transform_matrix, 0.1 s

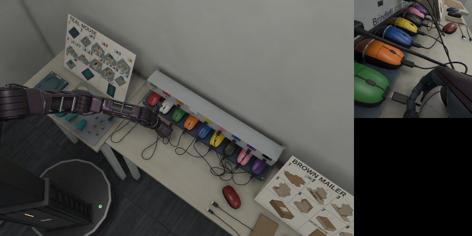R 131 -652 33, 40 -21 -89, -77 -60 -20, 0, tips 15 33 91, 16 44 92, 6 37 57, -8 35 50, -18 34 46. Base. Camera -417 -574 1293, 43 -9 -90, -17 -99 2
matrix: 0.495 -0.771 0.401 0.131 -0.769 -0.603 -0.210 -0.652 0.404 -0.204 -0.892 0.033; gripper: 0.000; thumb: 0.015 0.033 0.091; index: 0.016 0.044 0.092; middle: 0.006 0.037 0.057; ring: -0.008 0.035 0.050; little: -0.018 0.034 0.046
base: 0.000 0.000 0.000

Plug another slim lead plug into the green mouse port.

matrix: 0.496 -0.771 0.400 0.134 -0.769 -0.604 -0.211 -0.655 0.404 -0.203 -0.892 0.033; thumb: 0.015 0.037 0.089; index: 0.017 0.039 0.090
